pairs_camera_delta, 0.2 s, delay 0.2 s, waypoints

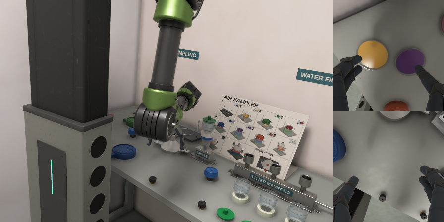R -3 136 1159, -10 95 30, 100 10 1, 122, tips 0 -70 145, 12 69 147, -12 69 147. L -463 8 1529, -9 95 31, 92 -4 40, 104, tips 0 61 146, 12 -60 146, -12 -60 146. Base. Camera 582, 9 -95 -30

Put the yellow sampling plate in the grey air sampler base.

R: position x=+0 y=+0 z=+0 rotation rx=+0.1 ry=-0.5 rz=-0.1 grip=-1 thumb thumb_x=+0 thumb_y=+0 thumb_z=+0 index index_x=+0 index_y=+0 index_z=+0 middle middle_x=+0 middle_y=+0 middle_z=+0 | L: position x=-40 y=+12 z=-17 rotation rx=+1.3 ry=-17.5 rz=-5.6 grip=+1 thumb thumb_x=+0 thumb_y=+1 thumb_z=+0 index index_x=+0 index_y=-1 index_z=+0 middle middle_x=+0 middle_y=-1 middle_z=+0 | base forward=+0 left=+0 turn_left=+0.0
